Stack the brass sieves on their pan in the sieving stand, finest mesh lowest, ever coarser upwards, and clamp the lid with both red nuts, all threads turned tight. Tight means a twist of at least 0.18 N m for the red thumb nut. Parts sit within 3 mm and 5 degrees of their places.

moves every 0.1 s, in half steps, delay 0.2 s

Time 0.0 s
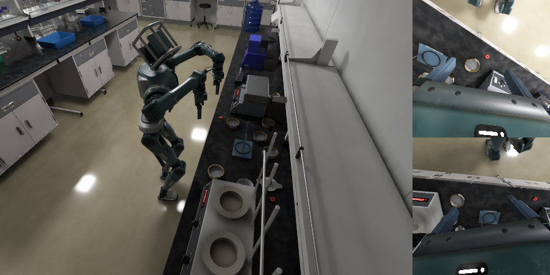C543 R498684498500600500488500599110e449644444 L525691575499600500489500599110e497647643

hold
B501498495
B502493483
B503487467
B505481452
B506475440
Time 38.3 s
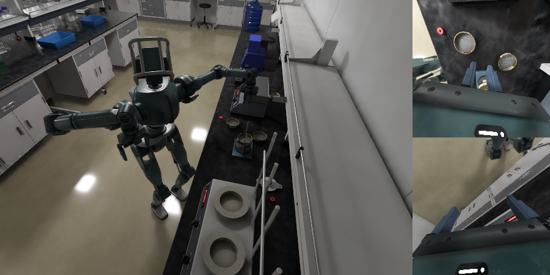C543 R429684416500600500566500575110e356645417 L584708569500600499589500455024e529678614

L517490517
L505498503
hold
hold
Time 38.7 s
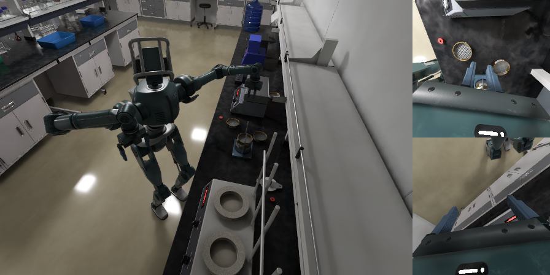C543 R429684416500600500566500575110e356645417 L588705575500600499589500455024e530678613

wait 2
B499502500
B497504499
B495506498
B493509497
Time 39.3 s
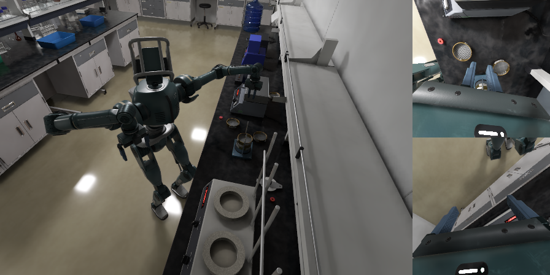C543 R429684417500600500566500575110e356644418 L589705575500600500589500455024e530678614

B491512497
B489515496
B487517495
B485520494
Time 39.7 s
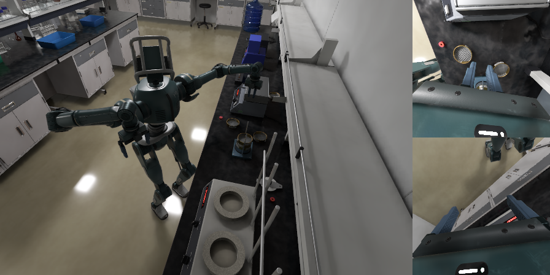C543 R429684423500600500567500574110e355644425 L590705580500600500589500454024e532678619

B483522494
B481524493
B480527492
B479529491
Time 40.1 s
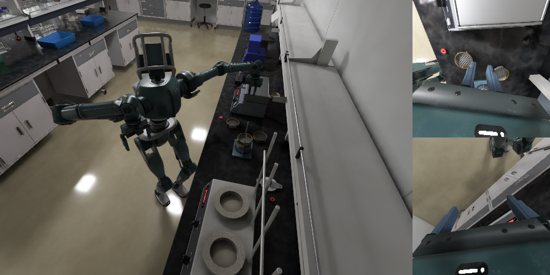C543 R428684435500600500568500573110e354645438 L592705588500600500588500452024e534678629

B477530491
B475532491
B474534490
B473536490
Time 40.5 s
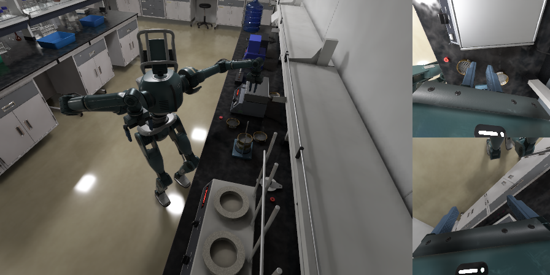C543 R427684451500600500570500571110e354645456 L595705600500600500587500450024e538678642

B472537489
B471538489
B471539489
B470540489
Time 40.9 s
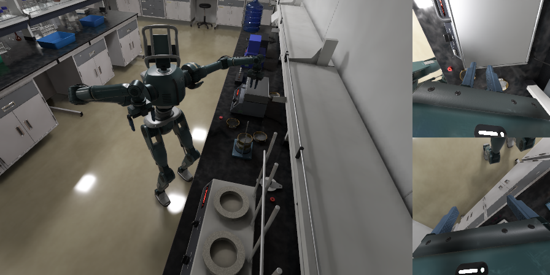C543 R426684470500600500572500569110e353645478 L599705614500600500585500447024e544678658

B470541488
B469541488
B469541488
B469541488
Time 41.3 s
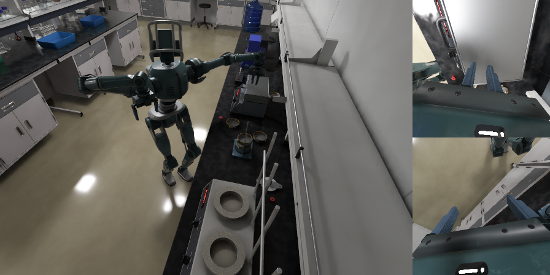C543 R427684492500600500575500566110e354645502 L604705629500600500583500444024e551678675

B469541488
B469542488
B469541488
B470540488
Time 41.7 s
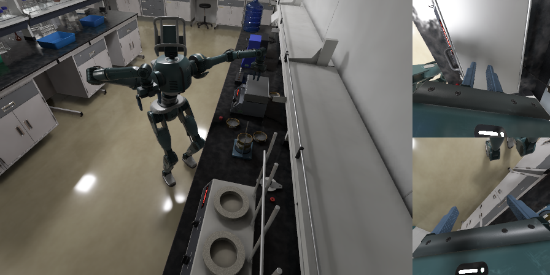C543 R427684514500600500577500564110e355645527 L610705645500600500581500441024e558678693

B471539489
B471538489
B472537489
L500500500 B473536489
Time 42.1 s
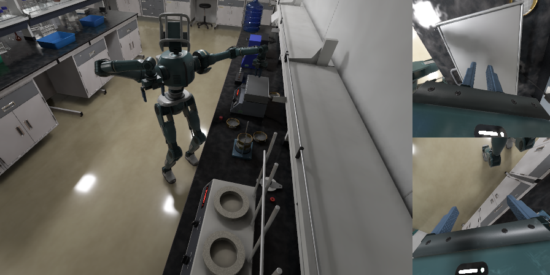C543 R429684535500600500579500561110e357645550 L616705660500600500579500439024e566678709

B474535490
B475533491
B477530491
B478529491
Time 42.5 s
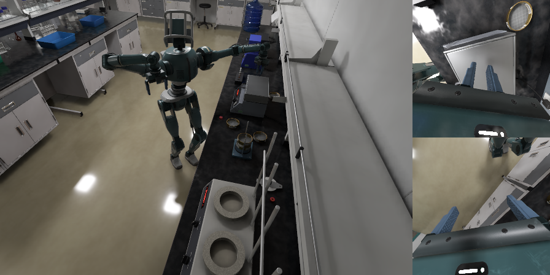C543 R431684554500600500581500559110e360645570 L621705673500600500577500436024e573678723

B480527492
B481525493
B482523494
B484520494
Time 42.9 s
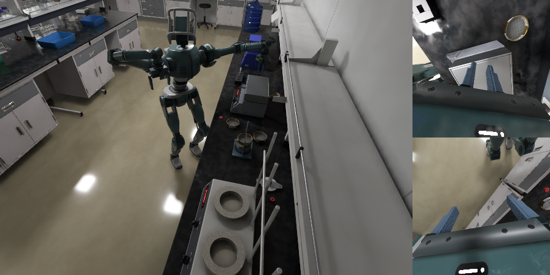C543 R433684568500600500582500557110e362645587 L626705683500600500576500434024e579678735

B487518495
B489515495
B490513496
B492510497
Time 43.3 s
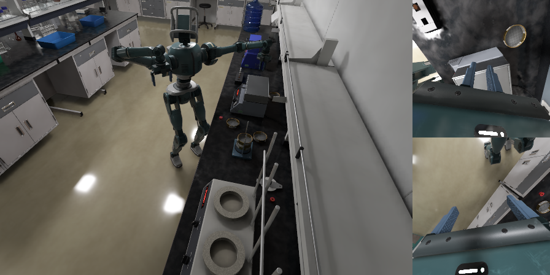C543 R435684578500600500583500555110e364645598 L629705689500600500575500433024e583678742

B494507498
B497504499
hold
hold
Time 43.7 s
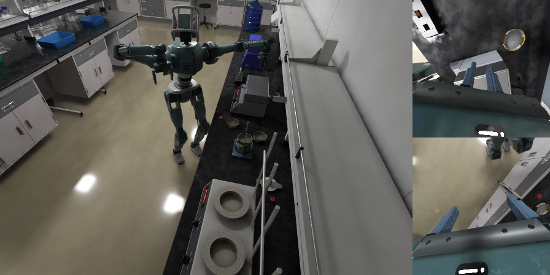C543 R435684582500600500584500555110e365644602 L631705692500600499574500433024e585678745

hold
hold
hold
L513526506
L522554513
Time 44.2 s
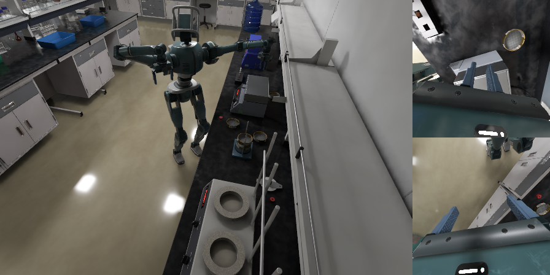C543 R435684582500600500584500555110e365644602 L631705692500600500574500433024e585678745

L531576519
L533584519
L532592520
L529592518
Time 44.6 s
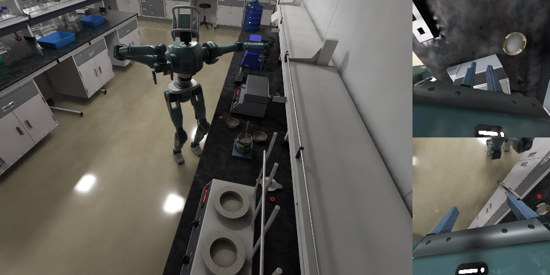C543 R435684582500600500584500555110e365645602 L636717695500600500574500433024e584678747

L527594517
L528594512
L534590500
L544584487
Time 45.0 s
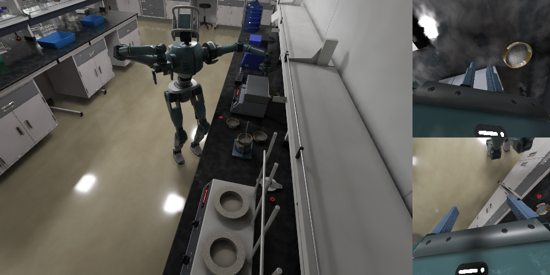C543 R435684582500600500584500555110e365645602 L642737699500600500574500433024e584679746

L554566465
L560546450500498500500
L559526441e540504398
L548510446
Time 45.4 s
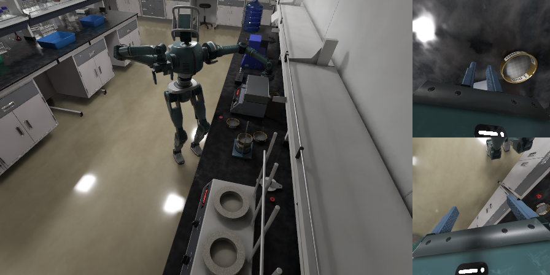C543 R435684582500600500584500555110e365645602 L652753695500600500574500433024e592680732

L529498466
L508500489
hold
hold
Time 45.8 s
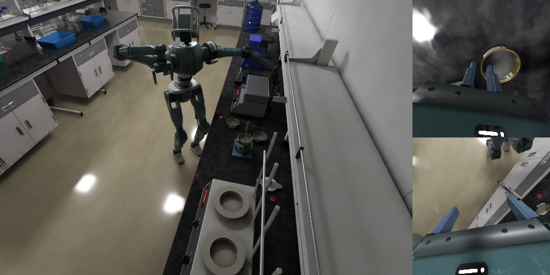C543 R435684582500600500584500555110e365645602 L660756686500600500575500434024e595681719

L501516498
L501532498
L500542497
L501538498
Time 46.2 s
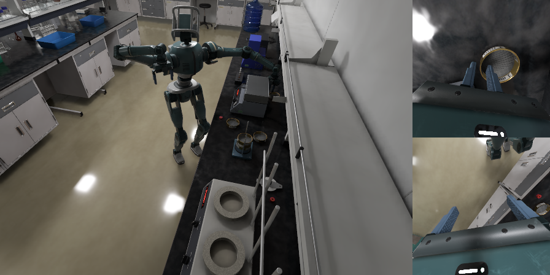C543 R435684582500600500584500555110e365645602 L660758686500600500575500434024e596682718

L501524498
hold
hold
hold
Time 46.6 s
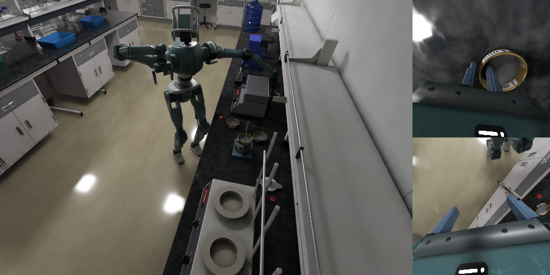C543 R435684582500600500584500555110e365645602 L660764686500600500575500434024e596684716

L499500502500500500476
hold
hold
hold
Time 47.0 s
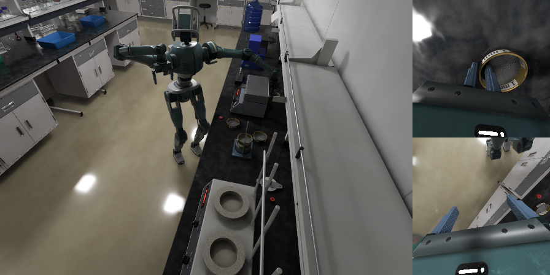C543 R435684582500600500584500555110e365645602 L660764686500600500575500434010e596684716

hold
hold
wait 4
L500486500
L498462503
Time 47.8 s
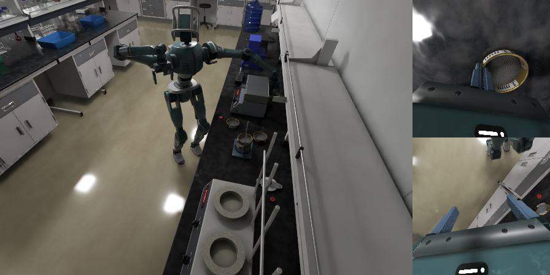C543 R435684582500600500584500555110e365645602 L660764686500600500575500434002e596684716

L487454525
L467468560
L455486588500500500500
L449496596
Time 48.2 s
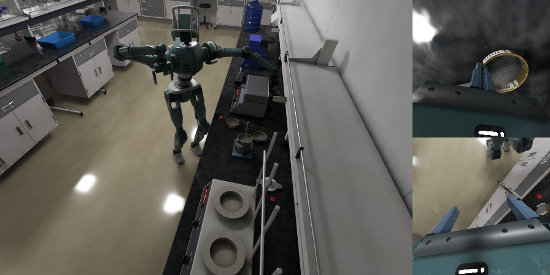C543 R435684582500600500584500555110e365645602 L657757692500600500575500433002e594681726

L446496594
L441492593
L436482584e434498590
L429470572e427502586
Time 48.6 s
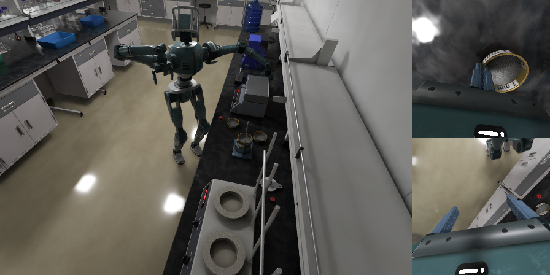C543 R435684582500600500584500555110e365645602 L645756711500600500575500433002e583679748

L423456553e426504577
L419444535
L418434515
L421426501
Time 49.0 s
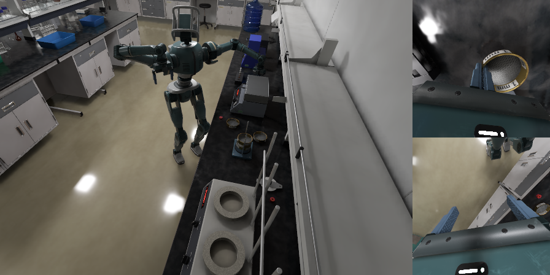C543 R435684582500600500584500555110e365645602 L629747723500600500575500433002e567680764

L421422493
L422422489
L423422487e459502523
L426420484e468502517
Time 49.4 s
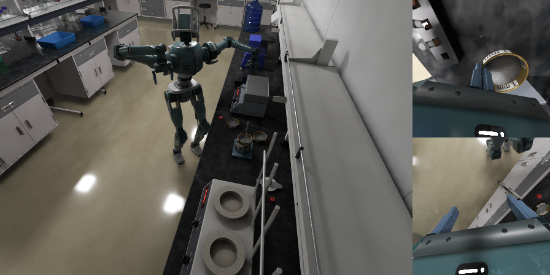C543 R435684582500600500584500555110e365645602 L613731723501600500575500433002e556678772

Re500498500 L431416483e474476513
L435412481e473442510
L442416481e478432504
L453426479e484438498
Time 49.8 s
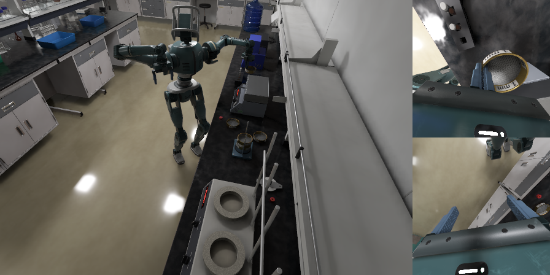C543 R435684582500600500584500555110e365644602 L598714720501600500575500433002e549673775

L471446482e491452496
L488474489e498476496
Le498490499
hold
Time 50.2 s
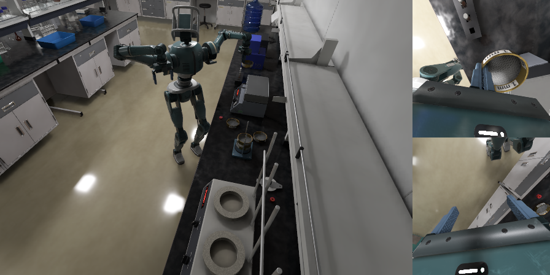C543 R435684582500600500584500555110e365644602 L591702716500600500575500433002e546663775

hold
B502498498
B509492493
B518483486
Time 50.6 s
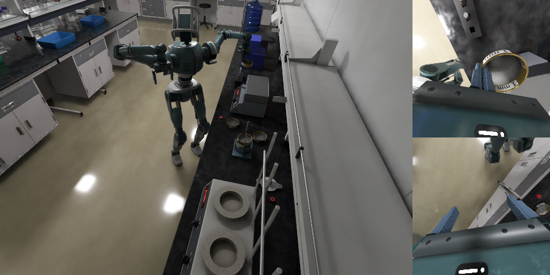C543 R435684582500600500584500555110e365644602 L591702716500600500574500433002e546663774

B527475479
L497498493501500498500 B532471475
B534469473
B533469474
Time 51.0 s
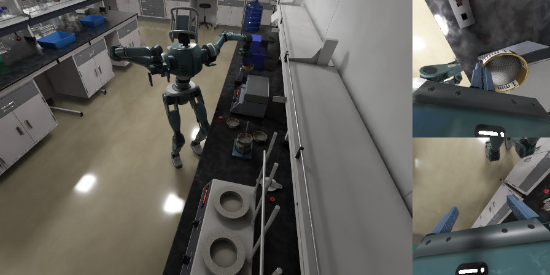C543 R427684570500600500587500550110e358644595 L590702695500600500571500429002e549663756

B529473477
B522480483
L502500504 B513489490
B506495495
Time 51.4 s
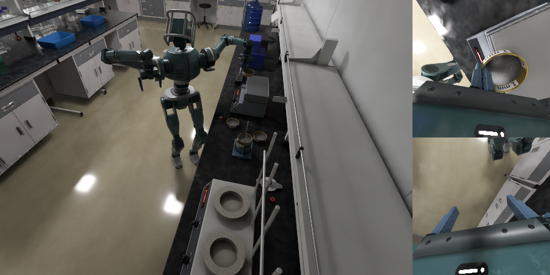C543 R416684555500600500590500544110e349644585 L588702670500600500566500425002e550663734

B510493492
B522485484
B535476476
B542470471
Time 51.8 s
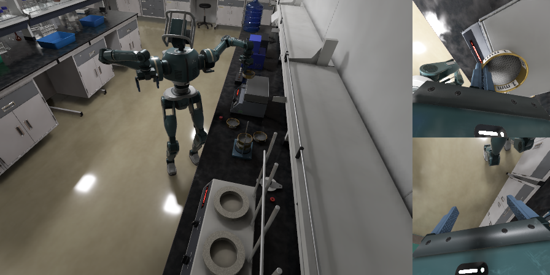C543 R413683552500600499591501542110e346644582 L587703662500600499564499423002e551663725

B543469470
B539473473
B531479479
B517488488
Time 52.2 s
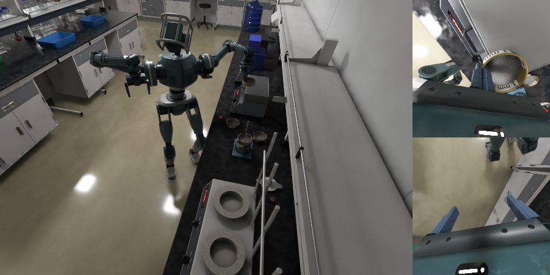C543 R400684534500600500594500534110e337644571 L583702628500600500557500418002e553663696

hold
hold
hold
hold
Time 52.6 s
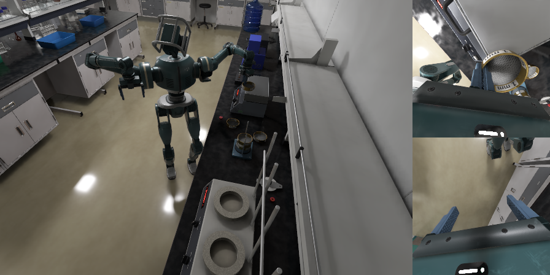C543 R397684530500600500595500532110e334644568 L582702621500600500555500417002e553663688

hold
hold
hold
hold
